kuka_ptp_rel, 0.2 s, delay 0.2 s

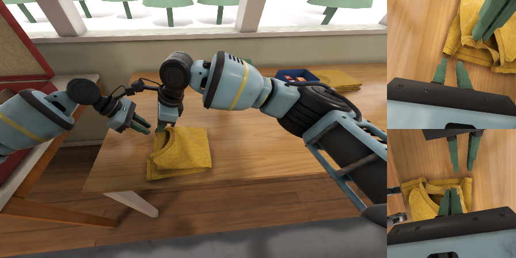R joints 116 10 -78 87 88 -80 -19, 515 80 78, 0 37 -93, 100 7 3, 2. L joints 102 45 -68 96 100 -73 -44, 549 143 39, 0 -58 -82, -100 0 0, 22. Torso joints 318. Base. Head -5 50. Camera 218 -7 414, 64 -6 -77, -9 -100 0

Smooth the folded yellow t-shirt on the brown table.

R: PTP_REL {A1 0.20, A2 0.00, A3 0.15, A4 0.03, A5 0.16, A6 -0.22, A7 0.07}
R: GRIP(0.0)
L: PTP_REL {A1 -0.54, A2 -0.96, A3 -0.42, A4 -0.30, A5 -0.91, A6 0.74, A7 0.30}
L: GRIP(18.8)
